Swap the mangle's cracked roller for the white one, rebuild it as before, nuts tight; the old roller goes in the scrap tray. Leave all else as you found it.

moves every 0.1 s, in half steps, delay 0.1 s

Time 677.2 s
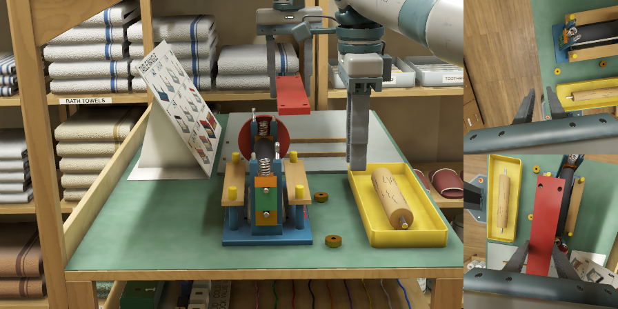C518 R524575568501600501400501505057e579518631 L544583483499600500505500600031e578527406

R439496388e456502369
R443498393e465502372
R457506418e474506395
R472512447e484510429
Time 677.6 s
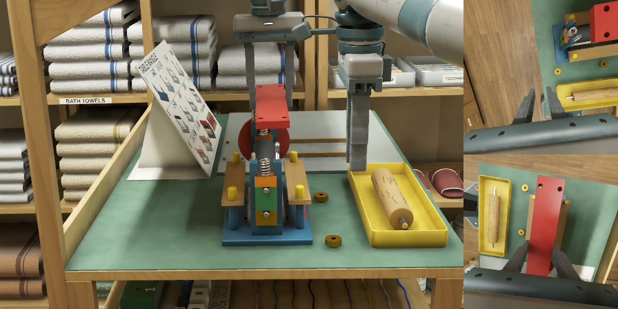C518 R513576548501600501400501504057e572518609 L544583483499600500505500600031e578527406

R487512477e494512468
R496504495e497508486
Re497506493
hold
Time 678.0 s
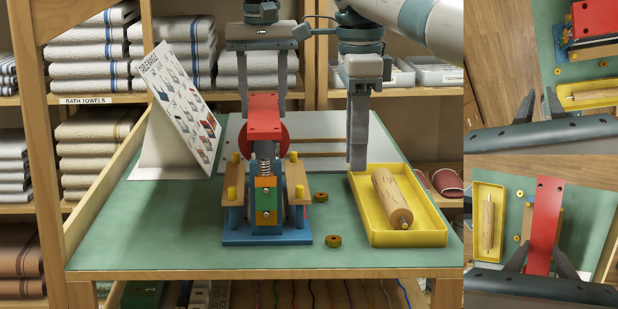C518 R511578545500600501400500505057e571519605 L544582484499600500505500600031e578527406

hold
R503500501498500501500
R503504503
R504512505
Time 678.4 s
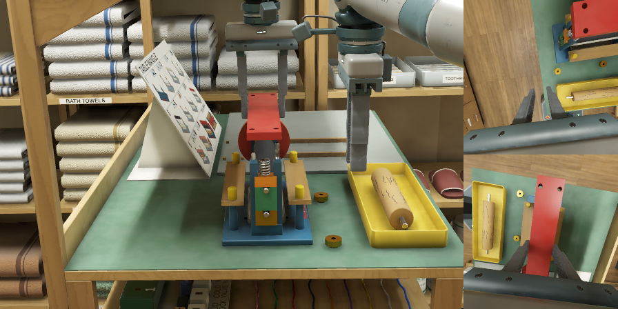C518 R511579545500600500400500504057e571520606 L544583483499600500505500600031e578527406

R503514503498498501500
R503512503
R503506501
hold
